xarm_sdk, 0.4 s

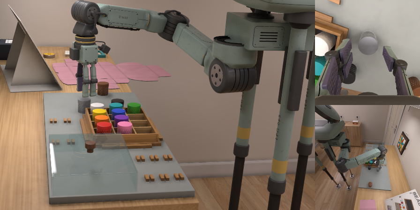R 652 -185 97, 0 0 -100, 34 -94 -1, 56. Base. Camera 816 1448 576, -23 -92 -30, -97 22 6
arm.set_servo_cartesian([652.0, -185.1, 97.3, -179.7, 0.0, 20.0])
arm.set_gripper_position(399)
base.move(0.0, 0.0, 0.0)

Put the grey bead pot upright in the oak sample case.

arm.set_servo_cartesian([651.6, -185.2, 92.2, -179.9, -0.2, 19.8])
